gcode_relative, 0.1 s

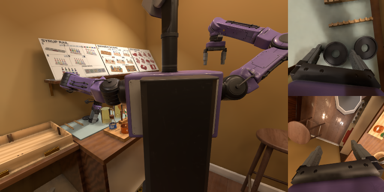R 378 -313 424, 0 0 -100, 0 100 0, 94. L 438 558 28, -24 32 -91, 80 60 0, 89. Base. Camera -479 62 428, 97 8 -23, 7 -100 -4

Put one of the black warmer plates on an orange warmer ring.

T2 G91 G1 X0.0 Y0.0 Z0.0 A0.0 B0.0 C0.0 S64.5
